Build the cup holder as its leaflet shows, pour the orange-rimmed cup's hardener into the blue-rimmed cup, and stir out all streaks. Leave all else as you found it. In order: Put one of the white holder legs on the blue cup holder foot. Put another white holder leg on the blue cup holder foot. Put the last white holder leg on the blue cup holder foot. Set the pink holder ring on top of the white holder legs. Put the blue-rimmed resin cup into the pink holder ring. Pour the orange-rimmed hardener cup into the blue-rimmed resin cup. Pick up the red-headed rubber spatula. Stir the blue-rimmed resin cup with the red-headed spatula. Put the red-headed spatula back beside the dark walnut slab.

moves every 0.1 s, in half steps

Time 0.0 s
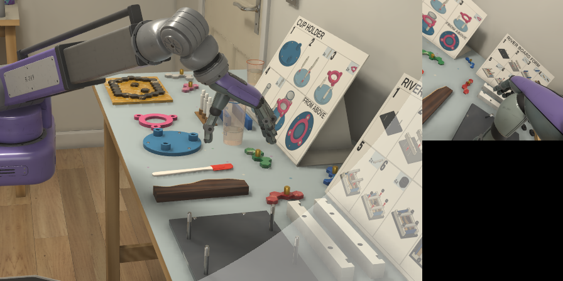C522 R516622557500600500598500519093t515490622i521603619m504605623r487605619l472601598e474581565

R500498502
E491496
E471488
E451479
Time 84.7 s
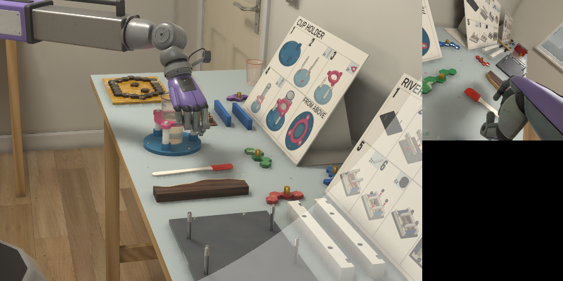C522 R497649624507600503539500408011t517526603i518568606m506537587r491532579l482532570e455600656

R419532421496506509500
R431526439497506506500
R446518454497504506500
R466510475
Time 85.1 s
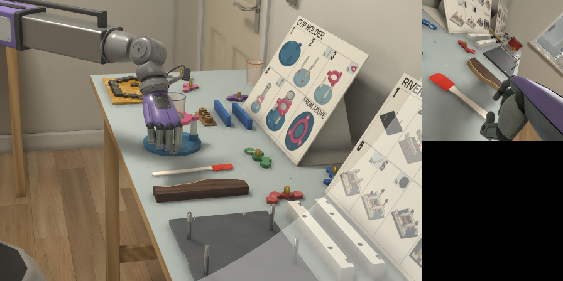C522 R481655608501600500535500406011t517526603i518568606m506537587r491532579l482532570e446605646

R485504490
hold
hold
R498498501
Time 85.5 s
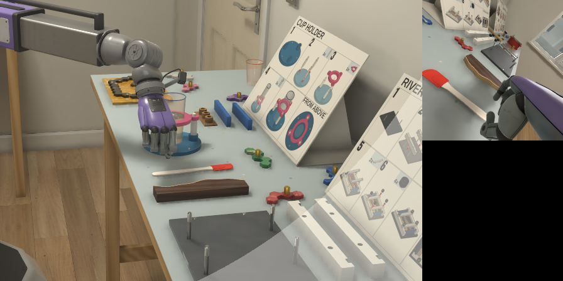C522 R479656606500600500534500406011t517526603i518568606m506537587r491532579l482532570e445605645

hold
hold
hold
R499498503
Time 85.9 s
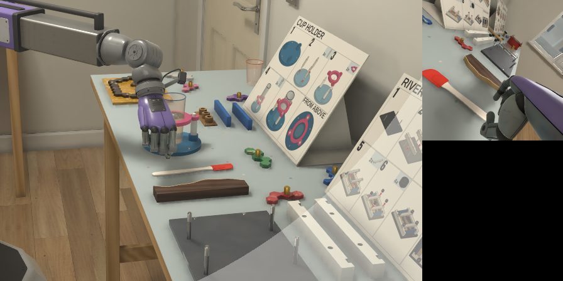C522 R479656606500600500534500406011t517526603i518568606m506537587r491532579l482532570e445605645

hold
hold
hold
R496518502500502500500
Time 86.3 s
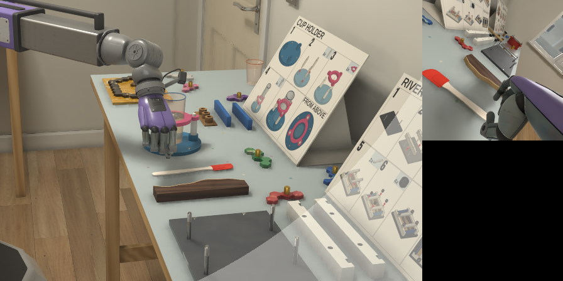C522 R479656607500600500534500406011t517526603i518568606m506537587r491532579l482532570e445605645

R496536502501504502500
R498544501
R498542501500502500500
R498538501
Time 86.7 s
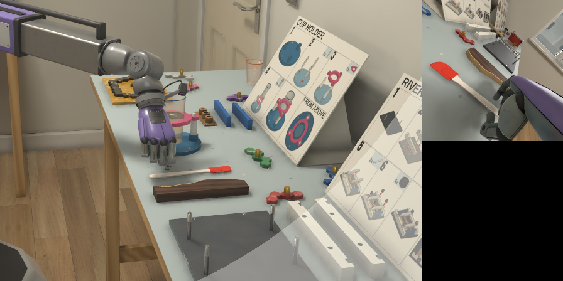C522 R479664607499600500532500405011t517526603i518568606m506537587r491532579l482532570e445612645

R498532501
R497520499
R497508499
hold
